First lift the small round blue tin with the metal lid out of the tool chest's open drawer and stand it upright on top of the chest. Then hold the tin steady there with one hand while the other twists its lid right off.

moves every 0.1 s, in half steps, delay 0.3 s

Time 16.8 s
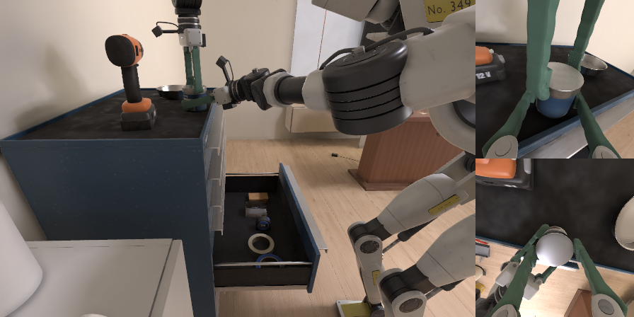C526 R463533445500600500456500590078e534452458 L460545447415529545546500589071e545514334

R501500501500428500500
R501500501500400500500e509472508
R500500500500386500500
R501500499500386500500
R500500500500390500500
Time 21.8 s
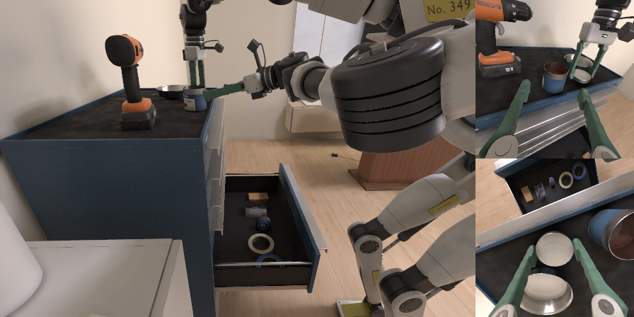C526 R462546476500600500483500402078e535455477 L484533434415529545547500588106e541513316

L504496498
R500500500
hold
R500500500499500499516
hold
hold
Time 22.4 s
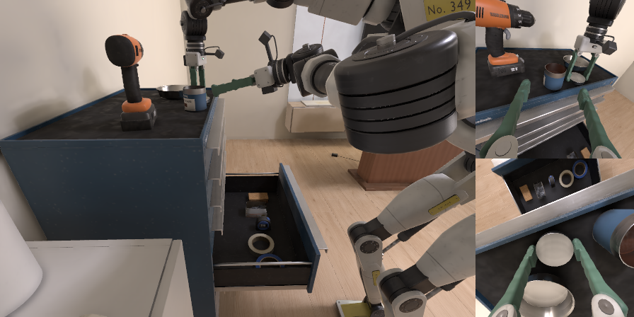C526 R462549475500600500483500401078e535457478 L488530432415529545546500589106e541512314

hold
hold
hold
hold
hold
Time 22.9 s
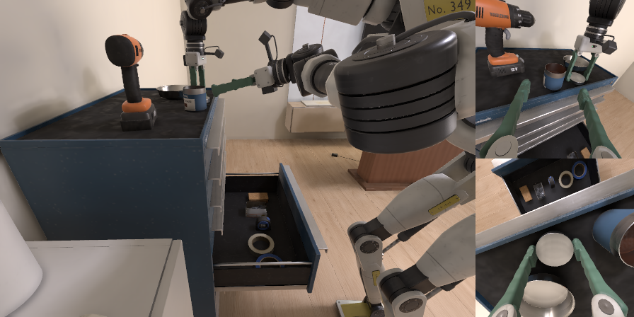C526 R462549475500600499483499401079e534457477 L488530432415529544546500589106e541512314

R500494500
R500470500
R499442501
R500420500
R501414499
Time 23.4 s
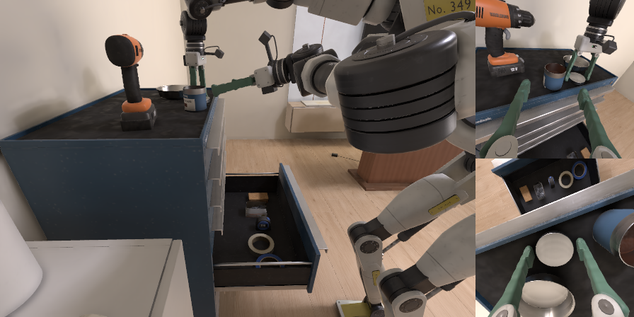C526 R462548476500600499483500401094e535456477 L488530432415529544546500589106e541512314

R500418500
R500434500
R500464500e499492477
R500490500e498502490
Re499504499
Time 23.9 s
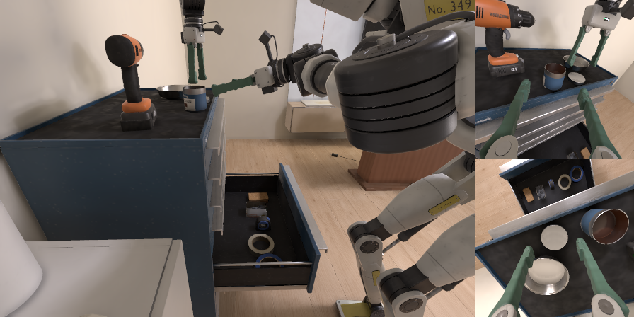C526 R461527476500600499483499401094e536447469 L488530432415529544546500589106e541512314

hold
hold
hold
hold
hold
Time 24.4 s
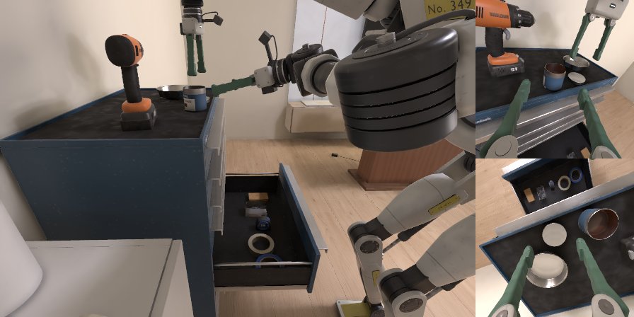C526 R461524476500600499483499401094e536447468 L488530432415529544546500589106e541511314

hold
hold
hold
hold
hold
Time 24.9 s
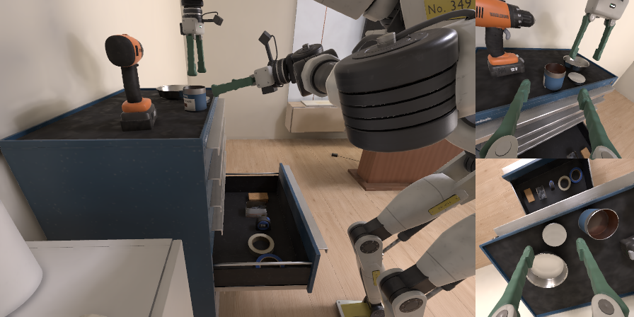C526 R461524476500600499483499401094e536447468 L488530432415529544546500589106e541511314

hold
hold
hold
hold
hold
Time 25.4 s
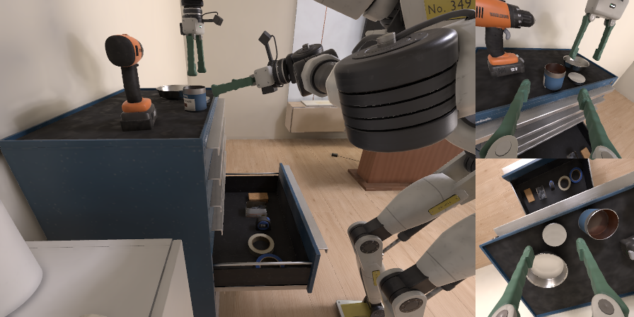C526 R461524476500600499483499401094e536447468 L488530432415529544546500589106e541511314

done
